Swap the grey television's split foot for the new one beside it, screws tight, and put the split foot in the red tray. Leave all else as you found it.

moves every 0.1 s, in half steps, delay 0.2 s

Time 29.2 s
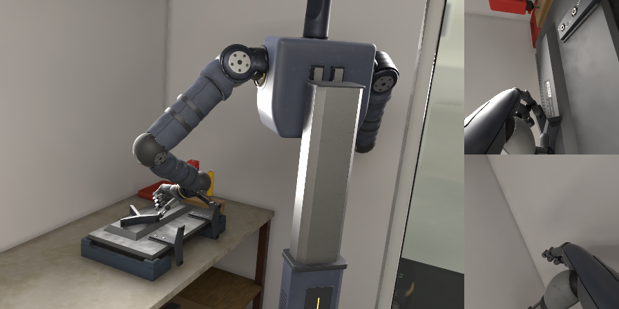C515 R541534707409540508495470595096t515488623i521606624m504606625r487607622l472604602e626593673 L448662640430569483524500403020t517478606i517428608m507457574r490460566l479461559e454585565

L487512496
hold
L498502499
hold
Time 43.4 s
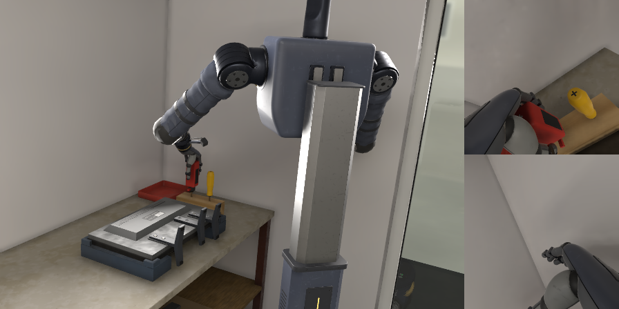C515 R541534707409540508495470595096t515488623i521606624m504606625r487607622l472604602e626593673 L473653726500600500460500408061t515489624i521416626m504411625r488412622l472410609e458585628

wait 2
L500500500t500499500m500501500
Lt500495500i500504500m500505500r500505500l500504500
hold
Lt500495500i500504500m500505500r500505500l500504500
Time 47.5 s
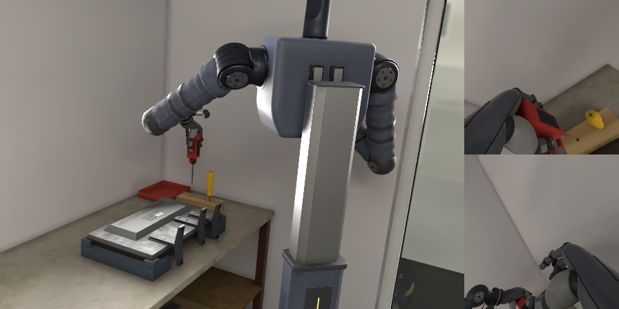C515 R543563707407535505497478597039t516509626i516584627m506544572r490540564l479539558e638604647 L473623726500600501460500408036t516478624i521427626m504426626r488430621l472431609e449578626

R507588498494502506500 L541424461500488500500
R507588498494500506500 L556444445500482500500
R507588498492500504500 L571466439498480499500
R506590500492502504500 L580480445498478499500
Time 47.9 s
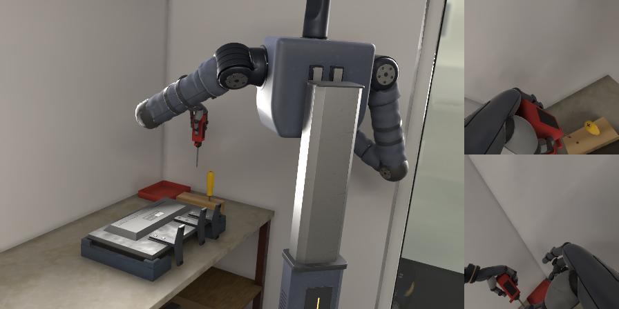C515 R544582707405532504499483598053t515500624i515594625m506544574r490540566l479539559e644605633 L479605720500600500467500406036t515478624i521427625m504426626r488430621l472431609e444573625

R506590502492502506500 L588496458498478499500
R506588502492500506500 L596508473498478499500
R493580502492500506500 L597514486498478499500
R472570503487502508500 L596520496498480499500
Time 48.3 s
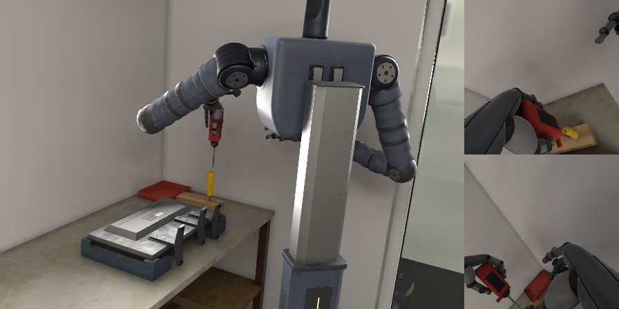C515 R545601707404528503500488599054t515500624i515594625m506544574r490540566l479539559e648604627 L497602709500600500483500402036t515478624i521427625m504426626r488430621l472431609e446576623

R458554501486502510500 L585520499498484499500
R454534499487500508500 L566516499498488499500
R466518499492500504500 L539508496500492500500
R485506499497500501500 L516502497
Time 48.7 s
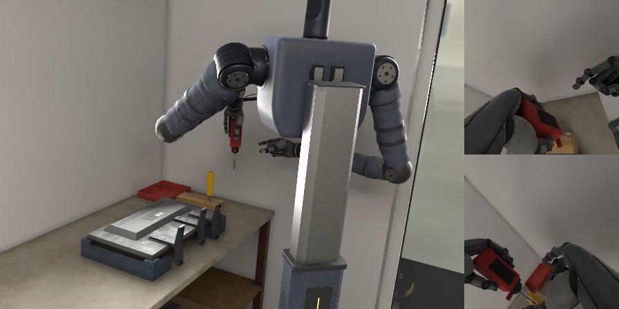C515 R540614708403523502501496600054t515500624i515594625m506544574r490540566l479539559e645605628 L515606708501600499496499400036t515478624i521427625m504426626r488430621l472431609e459585631

hold
hold
hold
hold
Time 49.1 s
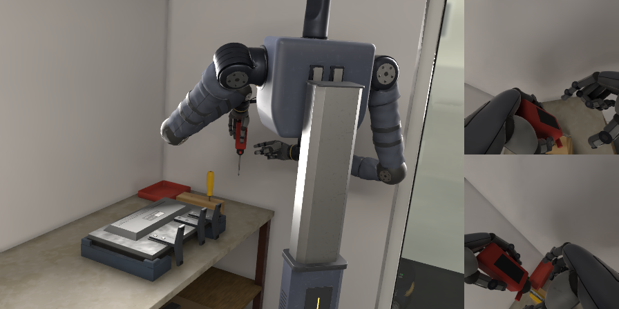C515 R535617708402521501501500600054t515500624i515594625m506544574r490540566l479539559e641607629 L520607708501600499499499400036t515478624i521427625m504426626r488430621l472431609e463587633

B500500501
B500500506
B500500516
B500500529
R496498499 B500500539
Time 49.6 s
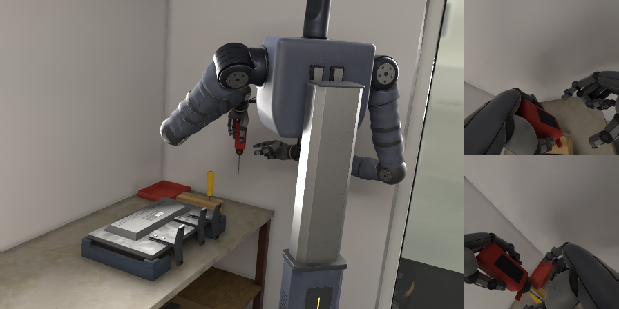C515 R534617707402521500499500600054t515500624i515594625m506544574r490540566l479539559e641607629 L519607708501600499500499400036t515478624i521427625m504426626r488430621l472431609e463587633

B500500548
L497498497 B500500557
B500500565
L499496497500498500500 B500500570
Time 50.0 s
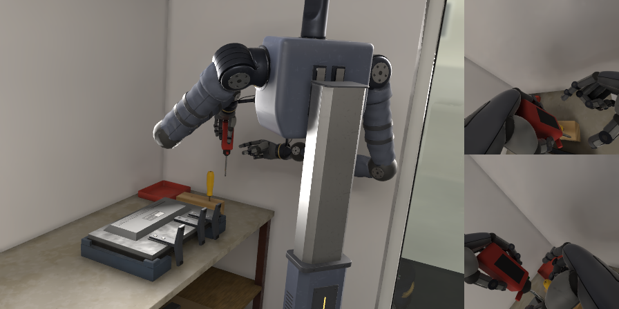C515 R519616702403521487487500599054t515500624i515594625m506544574r490540566l479539559e636607637 L504607701501600499513499401036t515478624i521427625m504426626r488430621l472431609e459587621

R499500497 B500500574
B500500577
B500500578
B500500578
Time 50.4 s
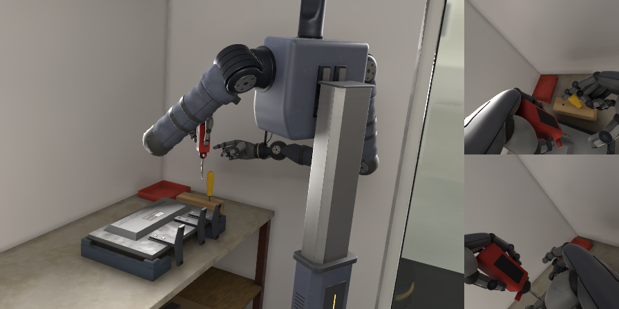C515 R496616690408521466466500594054t515500624i515594625m506544574r490540566l479539559e625607651 L482607685501600499535498406036t515478624i521427625m504426626r488430621l472431609e455587598

B500500577
B500500573
B500500567
L502498501 B500500561
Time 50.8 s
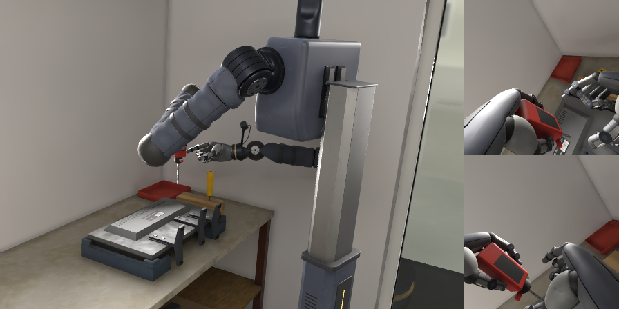C515 R475617671419521446445500583054t515500624i515594625m506544574r490540566l479539559e609607663 L462607663502600499556498417036t515478624i521427625m504426626r488430621l472431609e456587572

B500500553
B500500544
R504500501 B500500534
B500500524
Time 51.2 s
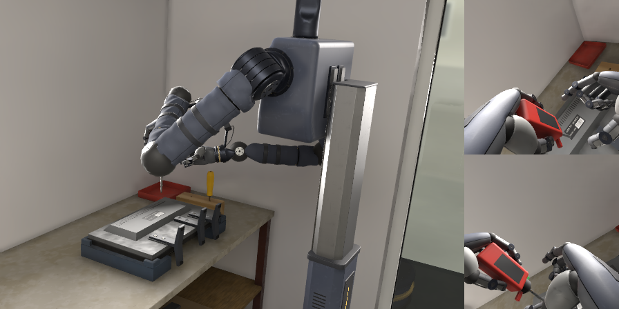C515 R463616655428521434432500573054t515500624i515594625m506544574r490540566l479539559e594607670 L452607645502600500568498427036t515478624i521427625m504426626r488430621l472431609e462587552

R503498503 L503498503 B500500512
L503498505500502500500
hold
hold
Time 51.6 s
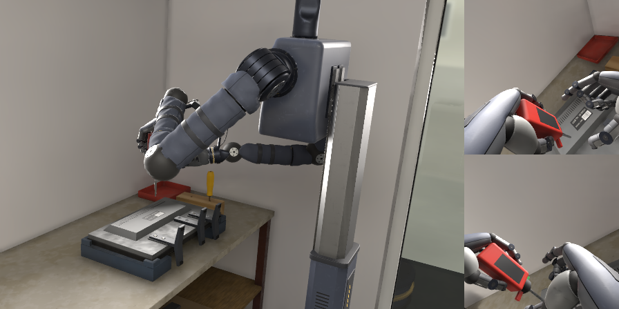C515 R459616647434521428427500568054t515500624i515594625m506544574r490540566l479539559e589607672 L448607636502600500574499433036t515478624i521427625m504426626r488430621l472431609e465587544

hold
hold
R484506480
R467510461500502500500
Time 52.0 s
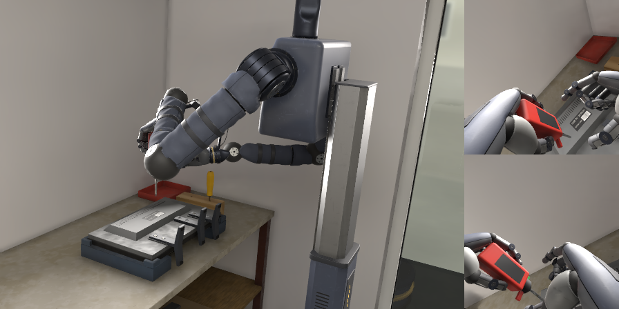C515 R459616648434521428427500568054t515500624i515594625m506544574r490540566l479539559e589607672 L448607637502600500573498432036t515478624i521427625m504426626r488430621l472431609e465587544

R459512452
R458512456
R467508474 Lm501511496
R478504497
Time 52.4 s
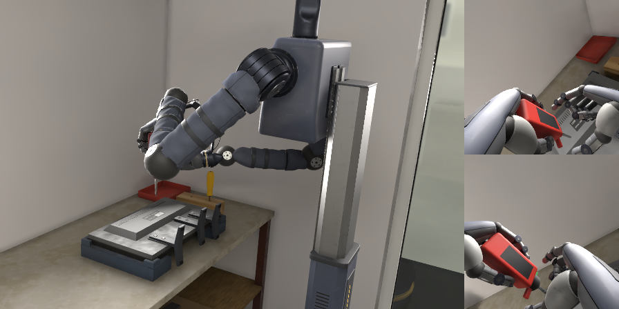C515 R452619640433521429427500569054t515500624i515594625m506544574r490540566l479539559e583609664 L448607637502600500573498432036t515478624i521427625m504426626r488430621l472431609e465587544

R484502509
R487500515
R487500515
R487498513t500501501
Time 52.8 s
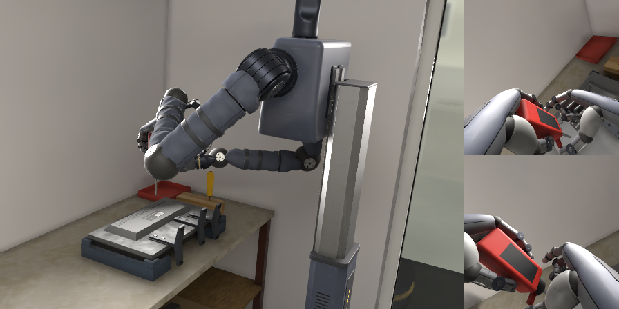C515 R447620639433521429427500569054t515499624i515594625m506544574r490540566l479539559e577610662 L448607637502600500573498432036t515478624i521427625m505427625r488430621l472431609e465587544

R491498508500502500500
R497500503
hold
hold
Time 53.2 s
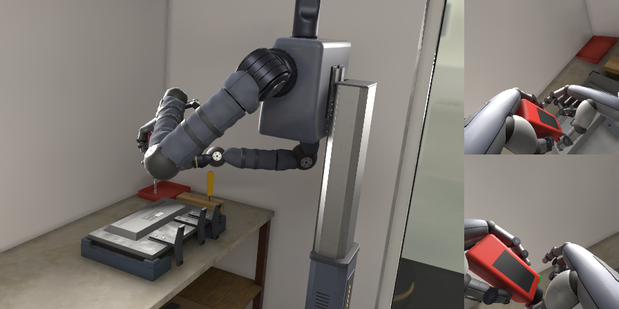C515 R445620641433521429428500569056t515497624i515594625m506544574r490540566l479539559e574610664 L448607637502600500573499432036t515478624i521427625m505426625r488430621l472431609e465587544

R517496493t500501500i500495498
R535494491i500486486
R548492508t500499500i501485483
R555488531i501490487
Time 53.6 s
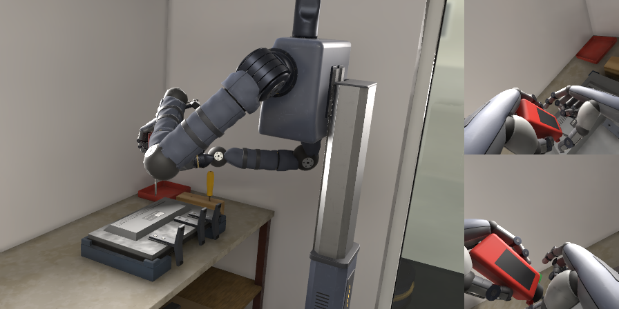C515 R447619641432521429428500569053t515498624i515590624m506544574r490540566l479539559e576610663 L448607637502600500573498432036t515478624i521427625m505426625r488430621l472431609e465587544

R561492544504498499500i501491495
R564498543508496496500t500504500i500501500 L503498503500502500500
R562510536515496494500t501516501i501495498m500500498r500500498l500500499 L513500511500510500500t502472491i499518495
R559522526521494494500t500505500i501495500m501500500r500500501l501500500 L528502518500520500500
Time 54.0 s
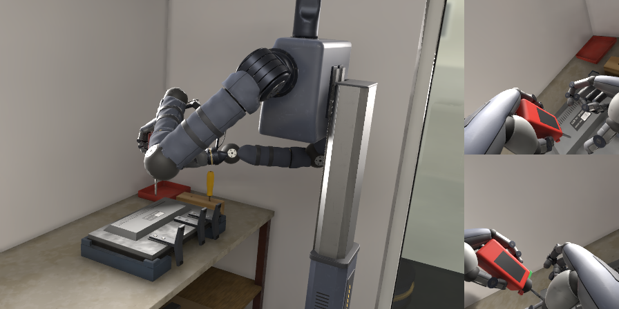C515 R457618646433522430428499569047t515497624i516575608m506544574r490540566l479539559e587608668 L448607637502600500573498432036t515478624i521427625m505426625r488430621l472431609e465587544

R555528518523494493500t501504496i501495500m500500501r500500501 L538504525500528500500
R554530516524494491500t501507488i500497501m500500501l500500501 L544506532502534501500
R552532515524494491500t501511483i500499500 L548506533502536501500
R552532515524494491500t500510486 L550506534500536500500
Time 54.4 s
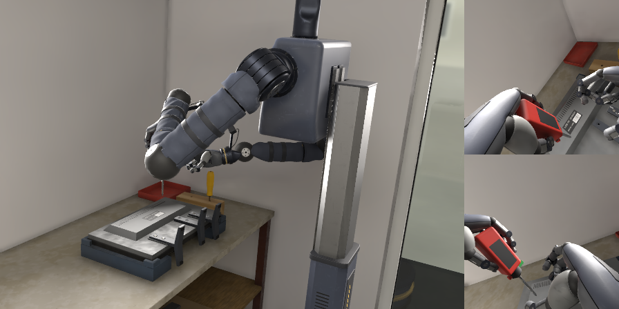C515 R472623653437537432425492565035t516507623i517570608m506544574r490540566l479539559e599603677 L455608642502600500561499421036t515478624i521427625m505427625r488430621l472431609e465587546

R552532515524494491500t500508492 L549504536500536500500
R550532515524494491500t500508498 L548504533502536501500
R550532515524494491500t500504498i501495498m500500499r500500499l500500499 L548506533502536501500
R552532515525494489500t500507498i501490496m500500497r500500497l501500497 L548506533502536501500
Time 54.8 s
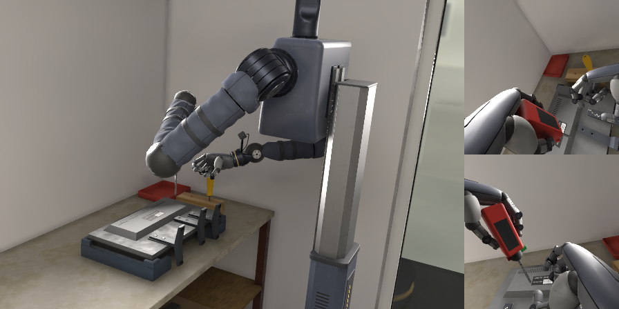C515 R483631657443554438421486560020t517521607i517569608m506544574r490540566l479539560e608598681 L465610649501600499537499407036t515478624i521427625m505427625r488430621l472431609e465587550

R552532515525494489500t500499500i499500500m500500501r499500500l501500500 L548506533502536501500
R550532515524492491500t500500501i499505502m500500501r500500501l500500501 L548506533502536501500
R550532515524492491500 L548506533500536500500
R548532514524494491500 L545508534500536500500
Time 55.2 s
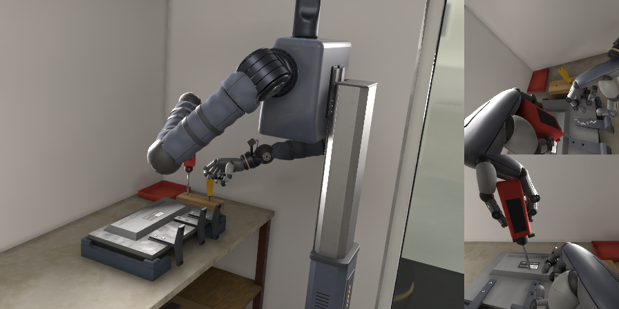C515 R495639660451568446417482553014t517525606i518564606m506544574r490540565l479539559e615593682 L476612657501600500510500400036t515478624i521427625m505427625r488430621l472431609e465587556

R539536511519496494500 L544524532502534501500
R528540505512498496500 L540544526502530501500
R514536503507498498500 L525558515500518500500
R504528499 L509560505
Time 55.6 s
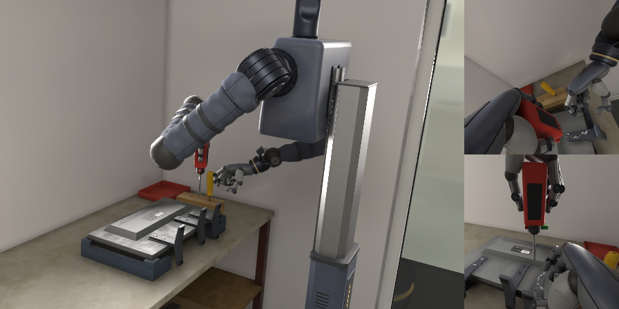C515 R504647664456579456414478546016t517525606i517569608m506544574r490540566l478539560e621589682 L486617664500600500483500401036t515478624i521427625m505427625r488430621l472431609e466586563

R500522500 L500548500503502499500
R500520500 L501534498
R500518500 L501526498
R501518498 L501524498
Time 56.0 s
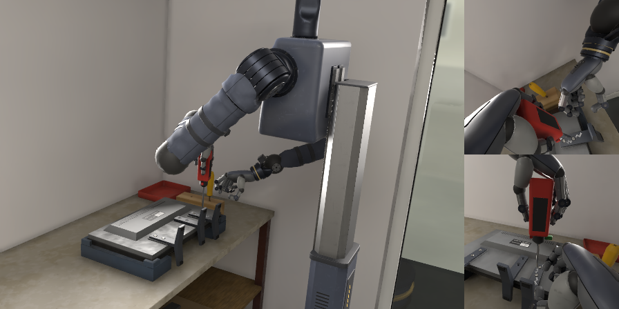C515 R506653664457580457414478545016t517525606i517569608m506544574r490540566l478539560e621590681 L488629665501600501477501403036t515478624i521427625m505427625r488430621l472431609e469589564

R501510498 L500512500
hold
hold
hold
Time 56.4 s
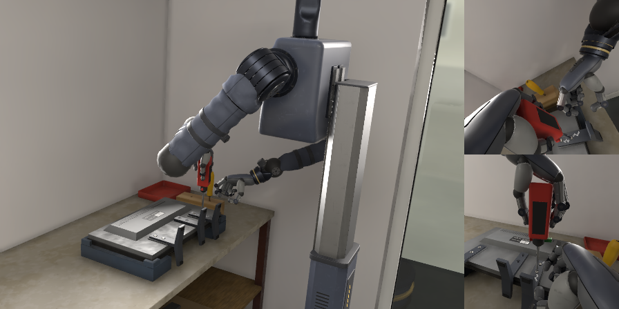C515 R506656664457580457414478545016t517525606i517569608m506544574r490540566l478539560e620591681 L488633665501600501477501403036t515478624i521427625m505427625r488430621l472431609e471590563

hold
L500500500
L498508499
L498516499
L498518499
L501514498
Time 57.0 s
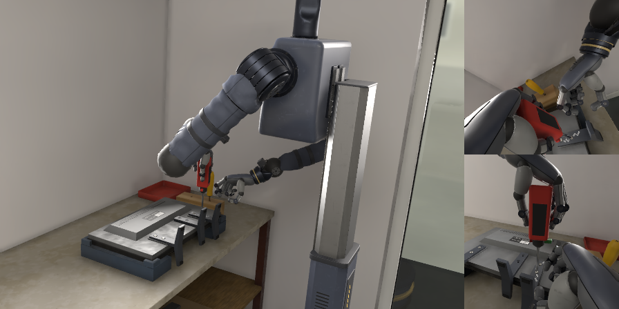C515 R506656664457580457414478545016t517525606i517569608m506544574r490540566l478539560e620591681 L487634665501600501477501403036t515478624i521427625m505427625r488430621l472431609e471591563

L501516496
hold
hold
L497516497
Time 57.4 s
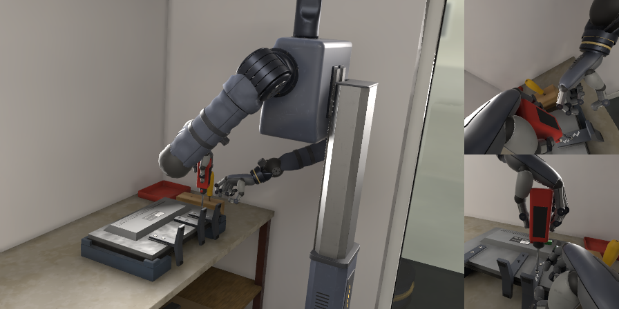C515 R506656664457580457414478545016t517525606i517569608m506544574r490540566l478539560e620591681 L488635666500600502477502403036t515478624i521428625m505427625r488430621l472431609e471591563

Lt503471491m499510497r501503500
hold
hold
hold
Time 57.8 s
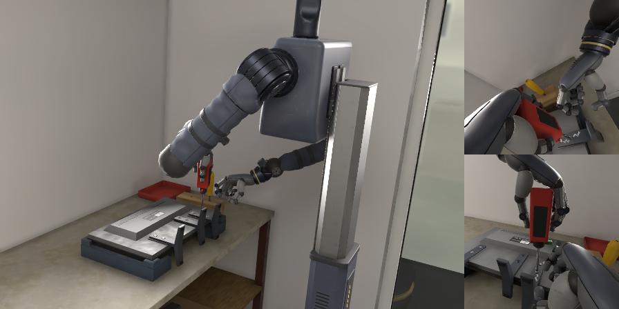C515 R506656664457580457414478545016t517525606i517569608m506544574r490540566l478539560e620591681 L488635666500600502477502403036t515478624i521427625m504427625r488430622l472431609e471591563

L499516497
hold
Lr500504499
L497516495
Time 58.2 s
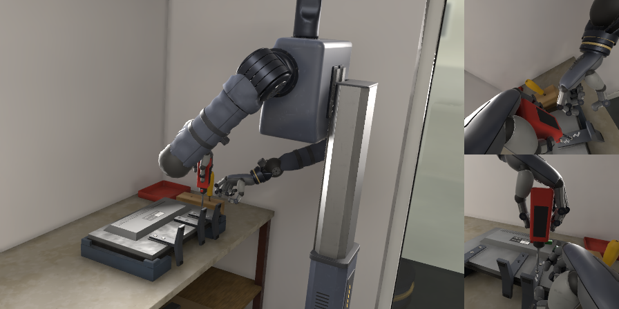C515 R506656664457580457414478545016t517525606i517569608m506544574r490540566l478539560e620591681 L488635666500600502477502403036t515478624i521427625m504427625r488430622l472431609e471591563

hold
L497516495
hold
hold
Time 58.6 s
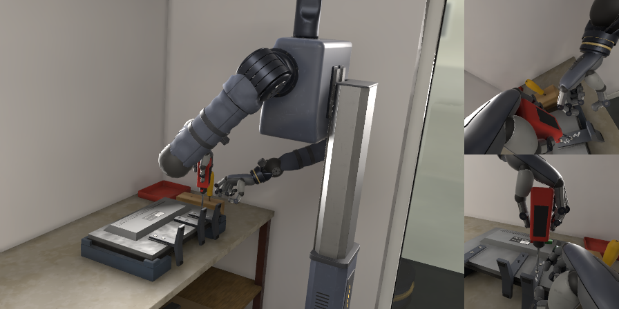C515 R506656664457580457414478545016t517525606i517569608m506544574r490540566l478539560e620591681 L488635666500600502477502403036t516478624i521427625m504427625r488431621l472431609e471591563

hold
hold
L497516495
hold
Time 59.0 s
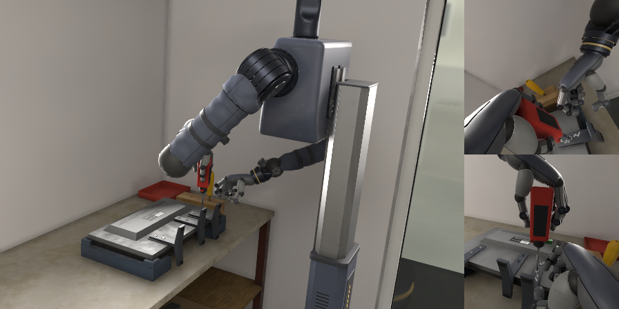C515 R506656664457580457414478545016t517525606i517569608m506544574r490540566l478539560e620591681 L488634666500600502477502403036t516478624i521427625m504427625r488431621l472431609e471591563

hold
hold
Lt501471491
hold
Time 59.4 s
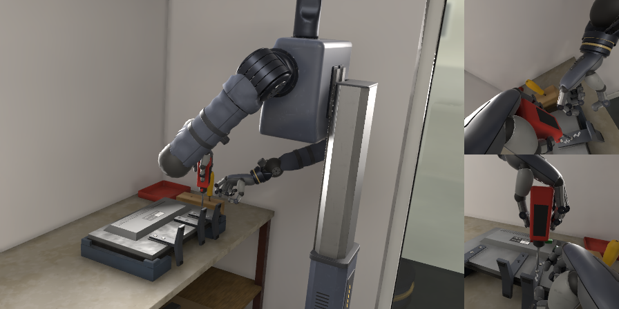C515 R506656664457580457414478545016t517525606i517569608m506544574r490540566l478539560e620591681 L488634666500600502477502403036t516478624i521427625m504427625r488431621l472431609e471591563

L497516497
hold
hold
hold
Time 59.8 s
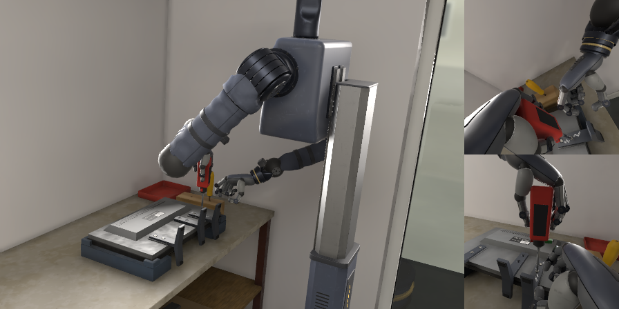C515 R506656664457580457414478545016t517525606i517569608m506544574r490540566l478539560e620591681 L488634666500600502477502403036t515478624i521427625m504427625r488431621l472431609e471591563

hold
hold
hold
hold
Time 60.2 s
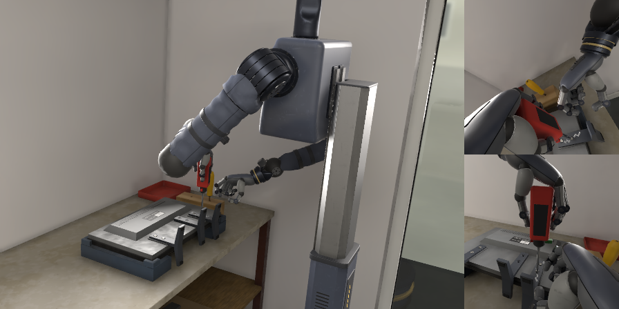C515 R506655664457580457414478545016t517525606i517569608m506544574r490540566l478539560e620591681 L487634666500600502477502403036t515478624i521427625m504427625r488431621l472431609e471591563

hold
hold
hold
hold
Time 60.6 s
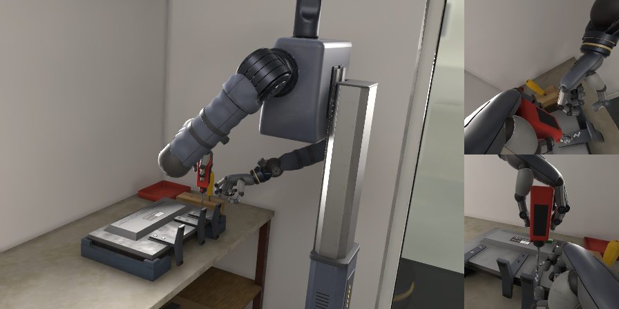C515 R506656664457580457414478545016t517525606i517569608m506544574r490540566l478539560e620591681 L487634666501600502477502403036t515478624i521427625m504427625r488431621l472431609e471591563

hold
hold
hold
hold
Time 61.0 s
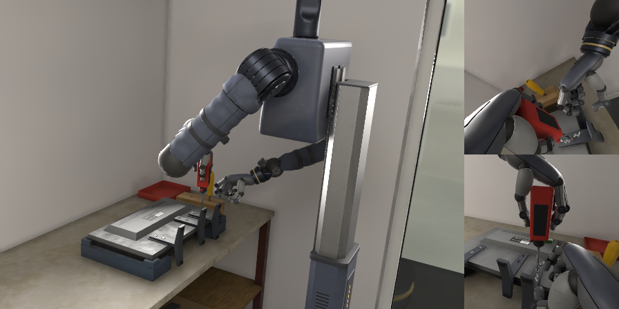C515 R506656664457580457414478545016t517525606i517569608m506544574r490540566l478539560e620591681 L487634666500600502477502403036t515478624i521427625m504427625r488431621l472431609e471591563

hold
R488522492 L493494502t500472492m501509498r501504499
R479540482 L485474508
R477538482 L471476518502500501500
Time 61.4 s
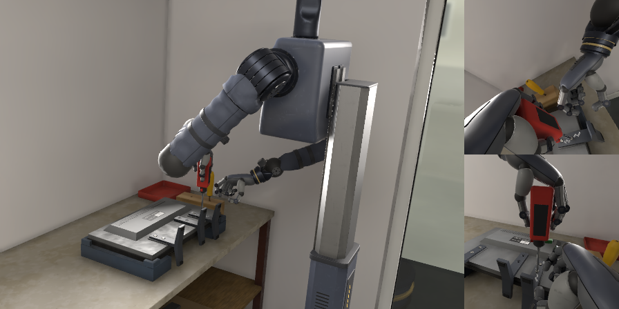C515 R506655664457580457414478545016t517525606i517569608m506544574r490540566l478539560e620591681 L487634666500600502477502403036t515478624i521427625m504427625r488431621l472431609e471591563

R482530484503500499500 L466492518
R488524485 L477506511500498500500
R493518489 L490510505
R497508495 L497508501
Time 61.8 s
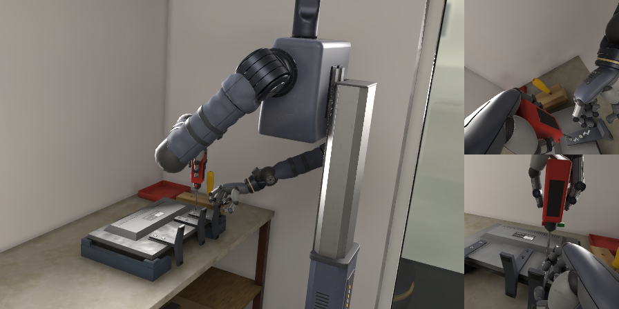C515 R501663660457580458414478545016t517525606i517569608m506544574r490540566l478539560e615596676 L482631669500600501477501403037t515478624i521428625m504427625r488430622l472431609e469588566

hold
hold
hold
Rt501504500i501496500
Rt501505500i501495500
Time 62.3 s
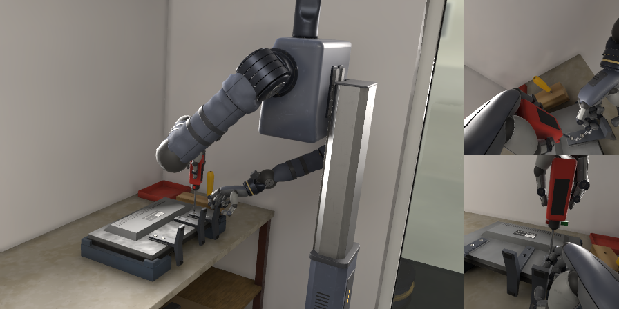C515 R500666659457580458414478545016t517525606i517569608m506544574r490540566l478539560e613598675 L481633669500600501478501402037t515478624i521428625m504427625r488430622l472431609e469588567

Ri501495500
Ri500495500
Rt500502500i500495500
Rt500502500i500495500
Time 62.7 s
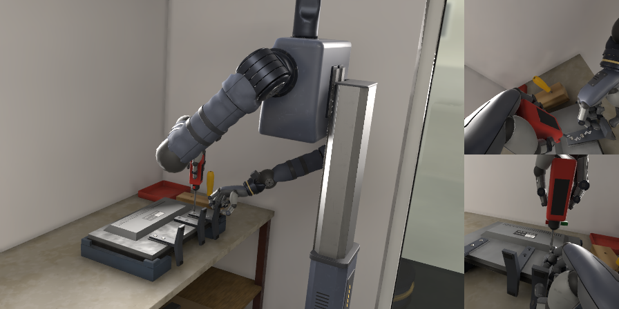C515 R500666659457580458414478545009t517530606i518563608m506544574r490540566l478539560e613598675 L481633669500600501478501402037t515478624i521428625m504427625r488430622l472431609e469588567

Rt500503500i501495500
Rt500503500i501495500
Rt500504500i500500499
hold
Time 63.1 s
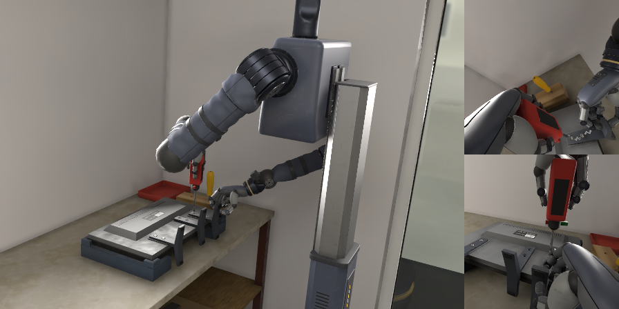C515 R500666659457580458414478545003t517533607i518558609m506544574r490540566l478539560e613598675 L481633669500600501478501402037t515478624i521428625m504427625r488430622l472431609e469588566

Rt500503500
R501500498t500501499i500496499 Lt502471491
Rt501506495i502490495m500500498r500500498l501500498
Rt502512492i503485491m500500497r500500497
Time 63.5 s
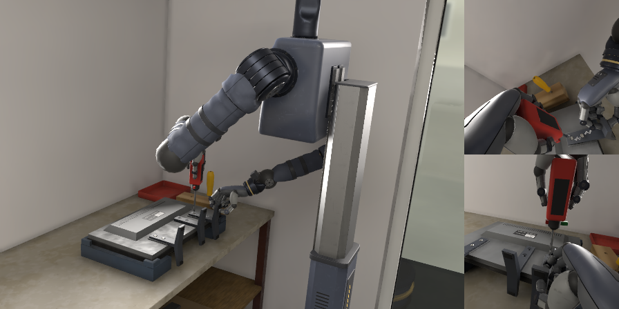C515 R500666659457580458414478545000t517536607i518559608m506544574r490540566l478539560e613598675 L481633669500600501478501402037t515478624i521428625m504427625r488430622l472431609e469588566

Rt502514491i503484490m500500497l501500497
Rt502516491i503484490m500500497r500500497
Rm500500497r500500497l501500497
Rm500500497
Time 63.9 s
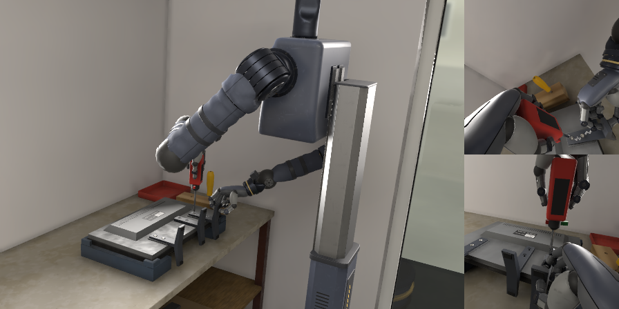C515 R500666659457580458414478545000t518536606i519557608m506544571r490540563l479539557e613598675 L480633669500600501478501402037t515478624i521427625m504427625r488430622l472431609e469588566

Rm500500497r500500497l500500498
Rm500500497l500500498 L500500500
Rm500500497r499500497l500500498 L503508499
L503514497
Rm500501498r500501498l500501499 L501514498
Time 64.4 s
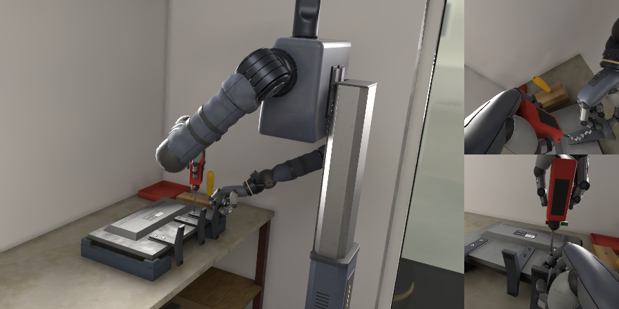C515 R500666659457580458414478545000t518536606i519557608m506544566r491540559l479539554e613598675 L480633669500600501478501402037t515478624i521427625m504427625r488430622l472431609e469588567

L499512497
L501514498
Ri504483489m500500499r499501499l500501499
L499514497
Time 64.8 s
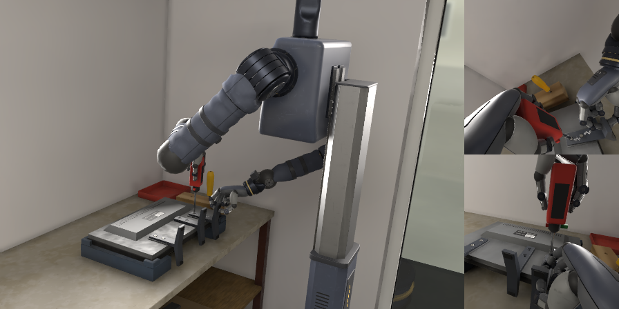C515 R500666659457580458414478545000t518536606i519558608m506544564r490540557l479540552e613598675 L481635670500600502478502402036t515478624i521428625m504427625r488430622l472431609e470589566

hold
Rr500502499l500501500
hold
L499514496
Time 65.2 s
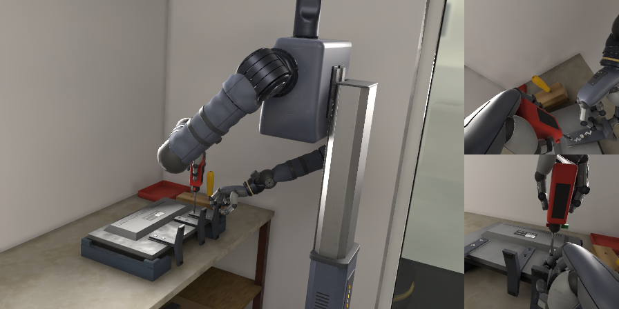C515 R500666659457580458414478545000t518536606i518557608m506545563r490541556l478541551e613598675 L481635670500600502478502402036t515478624i521428625m504427625r488430621l472431609e470589567

hold
hold
hold
hold
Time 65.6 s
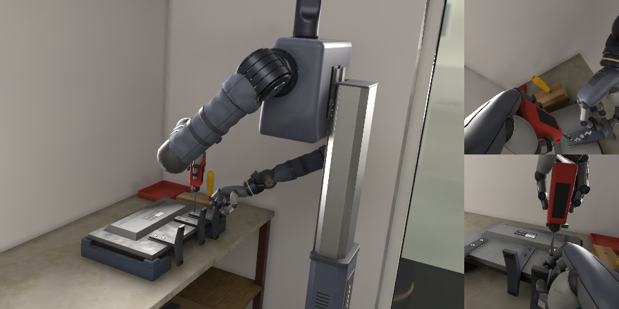C515 R500666659457580458414478545000t518536606i518557608m506545563r490543556l478542551e613598675 L481635670500600502478502403036t515478624i521428625m504427625r488430621l472431609e470589567

L497514497
hold
L499514497
hold
